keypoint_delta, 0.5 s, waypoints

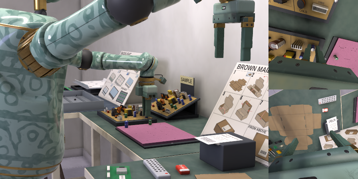R 228 51 938, 0 100 0, -28 0 96, 110. L 51 334 1634, -1 100 0, 37 0 -93, 17. Base. Camera 374, 0 14 99, 100 0 0

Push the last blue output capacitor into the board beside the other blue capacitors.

R500500500 L487465477502500496499500505 B500500500
